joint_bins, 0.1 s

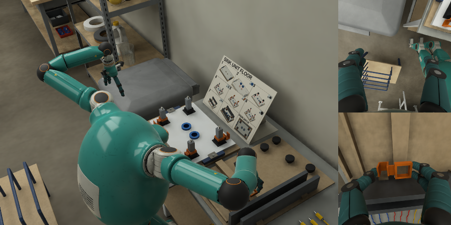R joints 78 114 -85 135 -91 62 -130, 301 -406 922, 8 -2 -100, 98 -17 9, 69, tips 0 -44 146, 12 42 147, -12 42 147. L joints 101 135 -79 131 -66 93 -71, 221 454 1076, 0 0 -100, 0 -100 0, 126, tips 0 75 145, 12 -74 147, -12 -74 147. Torso joints 472. Base. Camera -450 -985 2158, 44 63 -64, 77 -63 -9

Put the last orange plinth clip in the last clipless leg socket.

128 127 128 128 128 128 128 109 128 128 128 128 128 128 128 128 128 128 128 128 127 128 128 128 255 128 128 128 128 128 128 128 128 128 128 131 129 134
